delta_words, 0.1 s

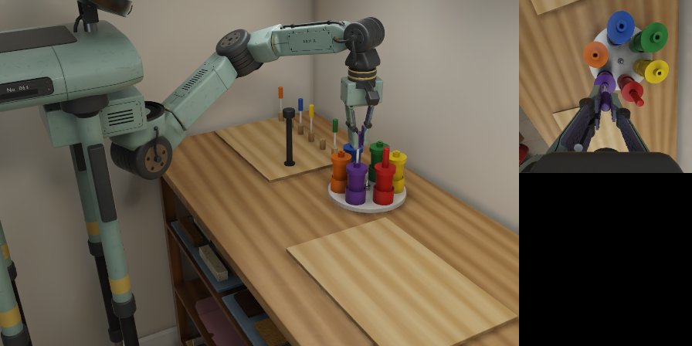R 216 564 1271, 0 100 0, 98 0 18, 14. Base. Camera 747, -2 45 89, 100 3 0

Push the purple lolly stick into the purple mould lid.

R down 31 tipaway 0 close 4 B500500500
